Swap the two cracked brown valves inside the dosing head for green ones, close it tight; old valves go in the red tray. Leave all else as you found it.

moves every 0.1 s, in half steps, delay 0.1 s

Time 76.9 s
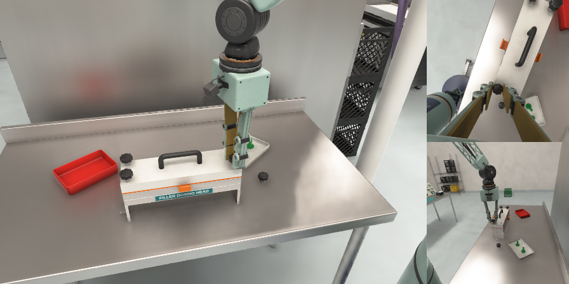C535 R512619413500600500451500587030e583447377

R500500500500418500500
R500500500500418500500
R500500500500420500500
R500500500500420500500
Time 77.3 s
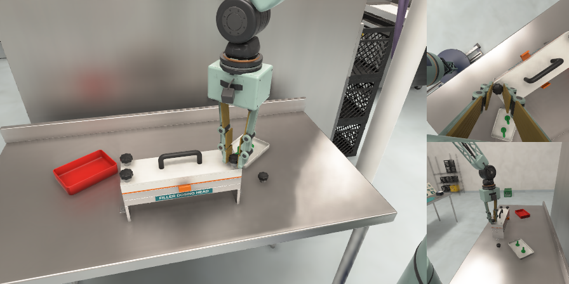C535 R512619413500600500410500543030e583447377

R500500500500420500500
R500500500500420500500
R500500500500420500500
R500500500500420500500
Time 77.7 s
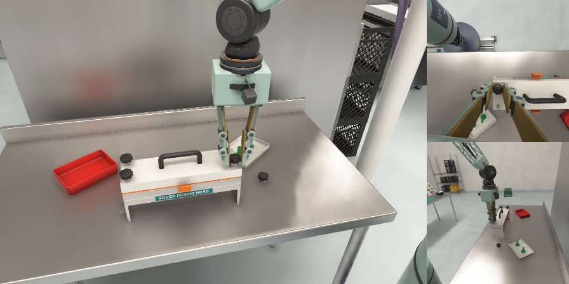C535 R512619413500600500401500485030e583447377

R500500500500420500500
R500500500500420500500
R500500500500424500500
R500500500500452500500
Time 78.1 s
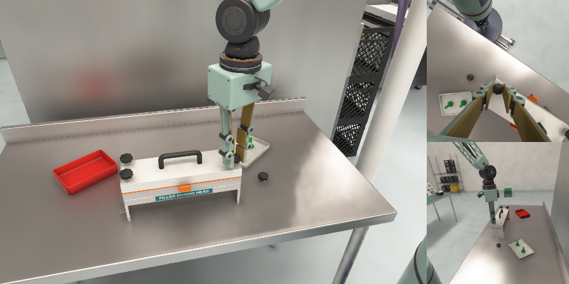C535 R512619413500600500426500432030e583447377

hold
hold
hold
R500500500500534500510
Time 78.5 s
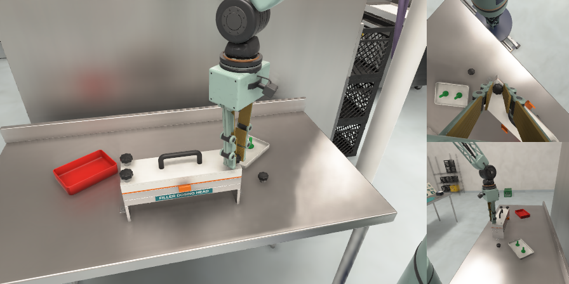C535 R512619413500600500437500423030e583447377

R500500500500566500508
R500500500500580500500
R500500500500582500500
R500500500500582500500
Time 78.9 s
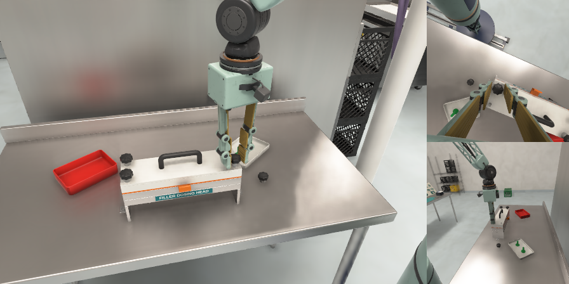C535 R512619413500600500409500459038e583447377

R500500500500580500500
R500500500500580500500
R500500500500580500500
R500500500500580500500
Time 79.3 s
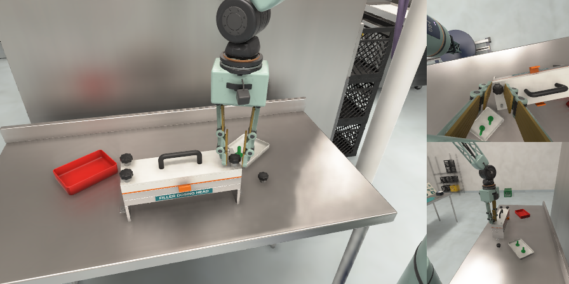C535 R512619413500600500402500518038e583447377

R500500500500580500500
R500500500500580500500
R500500500499580498500
R500500500499580498500
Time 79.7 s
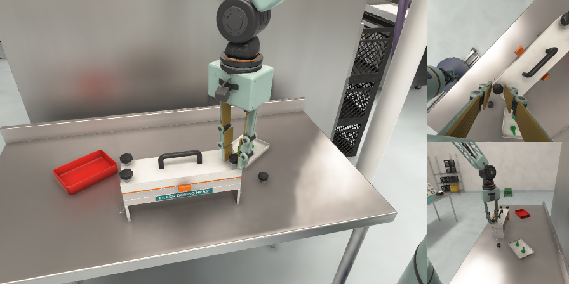C535 R513619413500600500429500570038e583447377

R498500501500580500500
R500500500500580500500
R500500500500580500500
R500500500500580500500
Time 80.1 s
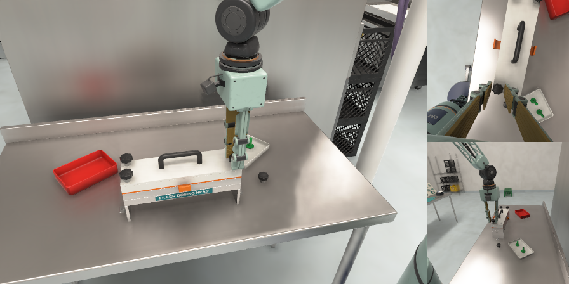C535 R512619414500600500481500598038e583447377

R502500499500580500500
R500500500500580500500
R500500500500580500500
R500500500500580500500
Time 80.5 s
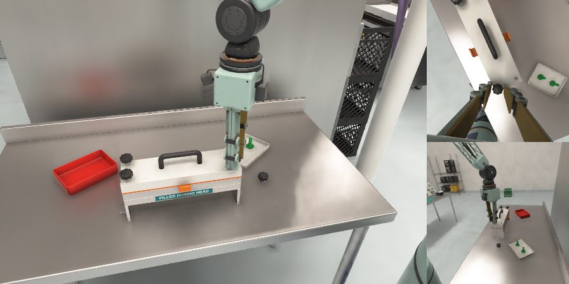C535 R512619414500600500540500592038e583447377

R500500500500580500500
R500500500500580500500
R500500500500580500500
R500500500500580500500
